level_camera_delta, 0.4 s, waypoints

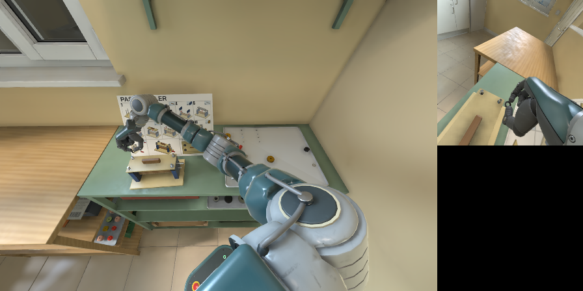R -360 493 378, 3 97 -23, -100 1 -8, 3, tips 18 33 107, 19 58 109, 7 44 64, -10 43 58, -22 41 53. Base. Head -39 50. Camera 619, 0 77 64, 100 0 0

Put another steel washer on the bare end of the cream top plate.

R501500496500500500497t500503498i501495498m500500500r500500500l500500500 B500500500
